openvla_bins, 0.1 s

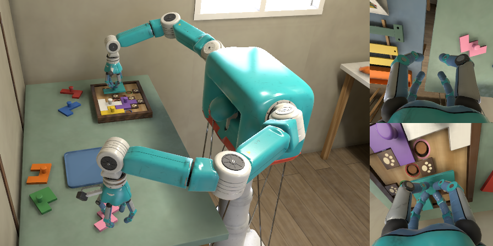R -349 -187 1906, -6 83 55, -73 -41 55, 14, tips 0 -14 121, 13 0 121, 0 13 121, -14 0 121. L -189 257 1069, -6 84 54, -94 -23 24, 45, tips 0 29 123, 29 0 123, 0 -29 123, -29 0 123. Base. Camera 993, 6 -83 -55

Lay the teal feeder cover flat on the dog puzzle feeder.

128 128 129 128 130 129 0 128 128 128 128 128 128 128 128 128 128 128 128 128 128 128 128 128 128 90 128 128 128 128 128 128 128 128 128 128 128 128 128 128 128
